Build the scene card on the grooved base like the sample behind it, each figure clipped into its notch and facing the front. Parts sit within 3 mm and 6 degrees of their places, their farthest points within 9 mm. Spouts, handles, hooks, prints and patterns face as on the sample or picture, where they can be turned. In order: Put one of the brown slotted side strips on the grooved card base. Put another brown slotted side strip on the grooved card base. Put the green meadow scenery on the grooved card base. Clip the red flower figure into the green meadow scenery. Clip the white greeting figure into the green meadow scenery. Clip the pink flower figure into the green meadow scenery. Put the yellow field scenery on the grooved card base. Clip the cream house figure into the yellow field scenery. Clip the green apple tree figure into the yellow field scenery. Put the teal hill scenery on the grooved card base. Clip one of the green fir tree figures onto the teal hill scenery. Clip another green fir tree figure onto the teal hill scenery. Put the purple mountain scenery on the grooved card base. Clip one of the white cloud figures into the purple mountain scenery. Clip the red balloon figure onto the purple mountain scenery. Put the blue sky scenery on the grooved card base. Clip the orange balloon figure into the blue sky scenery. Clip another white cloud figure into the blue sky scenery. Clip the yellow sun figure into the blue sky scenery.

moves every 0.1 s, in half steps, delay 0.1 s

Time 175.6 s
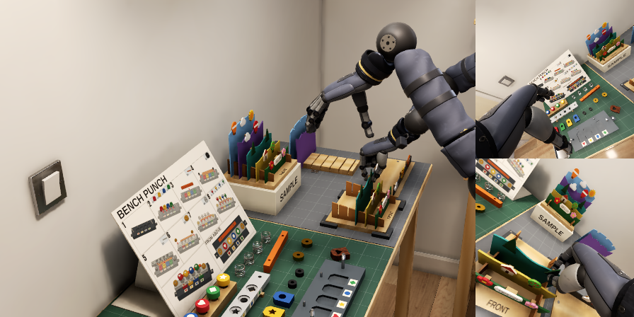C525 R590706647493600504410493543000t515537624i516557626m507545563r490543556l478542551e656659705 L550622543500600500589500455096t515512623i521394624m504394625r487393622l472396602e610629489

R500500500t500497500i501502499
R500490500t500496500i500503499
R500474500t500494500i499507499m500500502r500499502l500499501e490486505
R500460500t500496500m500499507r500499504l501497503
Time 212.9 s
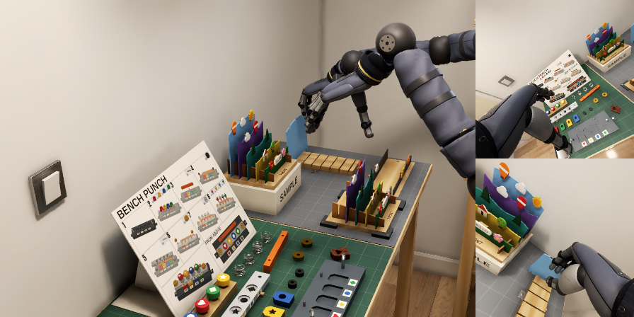C525 R552680710490599505409489540013t515533624i521561626m504561625r488562622l472564609e657635723 L550622543500600500589500455096t515512623i521394624m504394625r487393622l472396602e610629489

R465512573
R471516562
R478516541
R488514523
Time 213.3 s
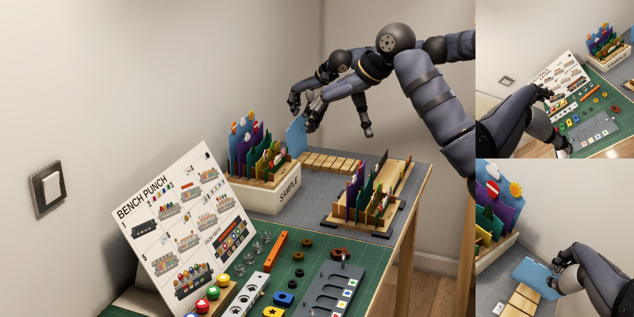C525 R545683724489599505409488539013t515533624i521561626m504561625r488562622l472564609e653634720 L550622543500600500589500455096t515512623i521394624m504394625r487393622l472396602e610629489

R493510508
R496506505
hold
hold
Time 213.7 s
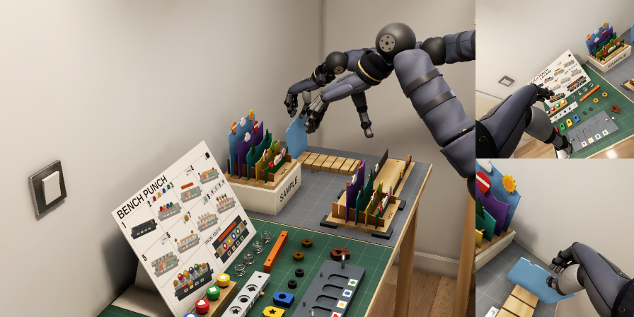C525 R543685727489599505409488539013t515533624i521561626m504561625r488562622l472564609e652634719 L550622543500600500589500455096t515512623i521394624m504394625r487393622l472396602e610628489

hold
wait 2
R496512501
R493526502
R494532500500498500500
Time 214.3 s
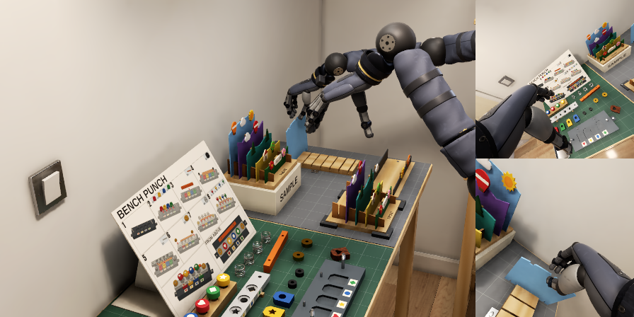C525 R543687727489599505409488539013t515533624i521561626m504561625r488562622l472564609e651635718 L550622543500600500589500455096t515512623i521394624m504394625r487393622l472396602e610628489

R498532499
R505524497
R512516496
R508506496
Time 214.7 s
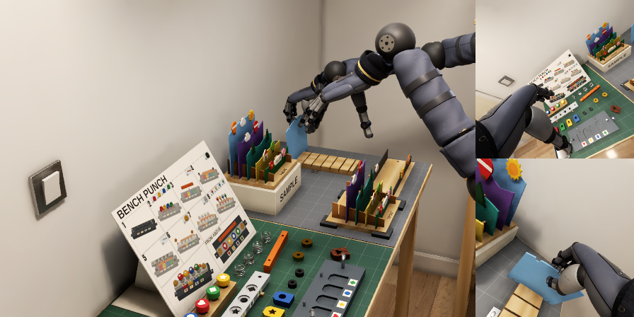C525 R543693726489599505408488538013t515533624i521561626m504561625r488562622l472564609e650637716 L550622543500600500589500455096t515512623i521394624m504394625r487393622l472396602e610628489

R503502499
hold
Rt500505500i500494500m500495500r500495500l500494500
hold
Rt500505500i500494500m500495500r500495500l500494500
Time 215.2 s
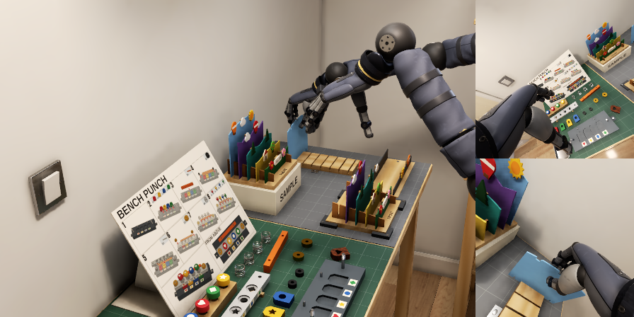C525 R543694726489599505408488538011t515534625i521559626m504560625r488560622l472562610e651638716 L550622543500600500589500455096t515512623i521394624m504394625r487393622l472396602e610628489

Rt500505500i500494500m500495500r500495500l500494500
Rt500505500m500495500r500495500
Rt500502499i500497499m500500499r500493500l501494500
Rt501507497i499495498m500500499
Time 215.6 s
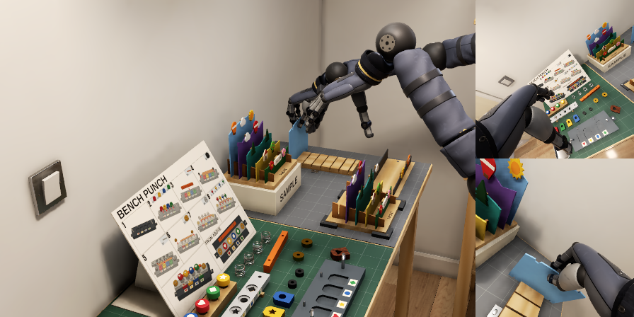C525 R544693726489599505408488538001t515538625i521554627m504554626r488554622l472555610e651638716 L550622543500600500589500455096t515512623i521394624m504394625r487393622l472396602e610628489

Rt501512495i499494497m500499498r500498499
Rt502515495i500496498r500498499
Ri500497498r500499499
Rt501513496i500497498
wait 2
R502488501498500499500
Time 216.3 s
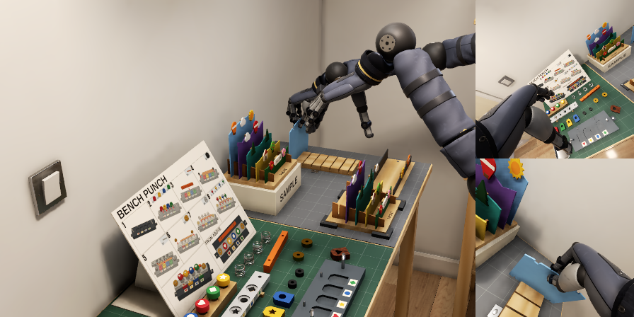C525 R544693726489599505408488538000t515537625i521551626m504552624r487550622l473550610e651638716 L550622543500600500589500455096t515512623i521394624m504394625r487393622l472396602e610628489

R503472497499500497500
R513456486e510478520
R524448468
R533446446500498500500
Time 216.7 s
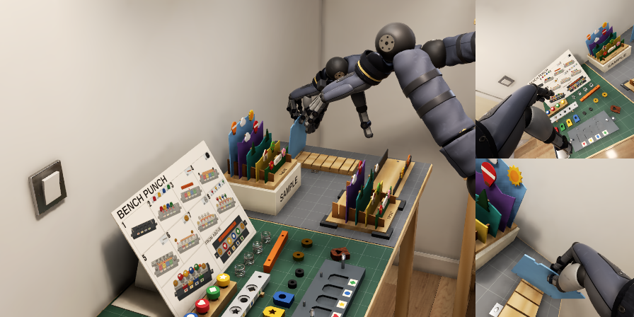C525 R545688725490599504408489539000t515537625i521551626m504552624r487550622l473550610e652635719 L550622543500600500589500455096t515512623i521394624m504394625r487393622l472396602e610628489

R535448427498496499500
R533456416499496497500
R531464409
R528472404499496497500
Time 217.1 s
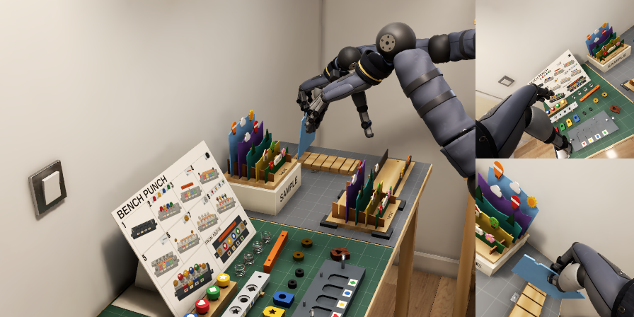C525 R551678712490599504408489537000t515537625i521551626m504552624r487550622l473550610e657634723 L550622543500600500589500455096t515512623i521394624m504394625r487393622l472396602e610628489

R526478403e486498491
R524482403500496500500e481498487
R524484403500496500500e477502482
R525490401e472506476
